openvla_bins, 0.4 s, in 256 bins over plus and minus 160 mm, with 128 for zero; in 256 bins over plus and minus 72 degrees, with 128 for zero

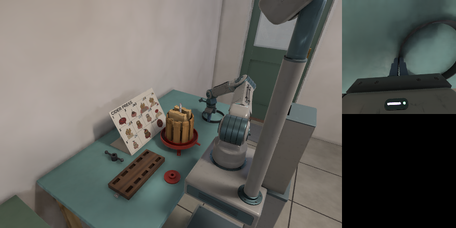R 294 46 1591, -1 85 52, 52 -44 73, 3. Base. Camera 894, 1 -85 -53

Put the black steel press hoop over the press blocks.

129 115 120 128 128 128 0 128 128 128
